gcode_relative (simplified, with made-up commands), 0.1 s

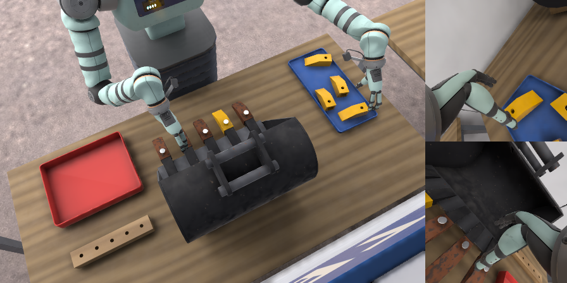R 422 -140 169, 0 -1 -100, 100 9 0, 81, tips 13 -9 104, 20 85 105, 5 87 105. L 556 499 119, 0 0 -100, -98 17 0, 81, tips 13 9 104, 18 -87 105, 3 -87 105. Base. Camera 895 -206 1051, -41 16 -90, 44 90 -4

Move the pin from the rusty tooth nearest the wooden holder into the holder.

T1 G91 G1 X-1.1 Y-4.4 Z-2.9 A0.1 B0.0 C6.2 S59.8
T1 M100 (thumb) 0.1 3.3 0.0
T1 M100 (index) 0.0 -2.9 0.1
T1 M100 (middle) 0.0 -3.6 0.0
T2 G91 G1 X0.1 Y0.1 Z-9.6 A-0.1 B0.1 C0.0 S61.1
T2 M100 (thumb) 0.1 -3.3 0.0
T2 M100 (index) 0.0 3.7 0.1
T2 M100 (middle) 0.0 3.3 0.0
